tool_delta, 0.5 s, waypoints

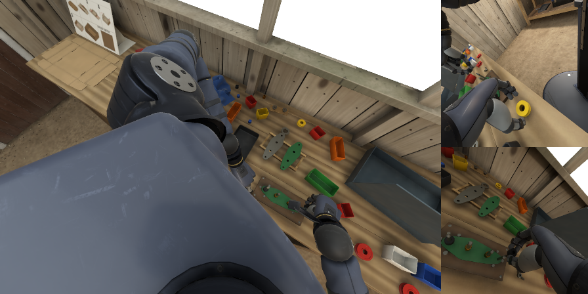R 313 620 41, 0 100 0, 67 0 74, 12, tips 15 35 124, 24 61 125, 6 62 125, -10 43 56, -22 42 51. L 76 690 139, 0 100 0, -61 0 79, 50, tips 15 -14 125, 24 -79 125, 6 -79 126, -10 -40 66, -21 -40 59. Base. Head 62 66. Camera 1588, 0 91 41, 100 0 0

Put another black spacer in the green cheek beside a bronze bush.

R498499529500500500488t501514496i499492498m500493497r500500500l501499501 L501500531500500501499t500500500i500501500l500500499 B500500500
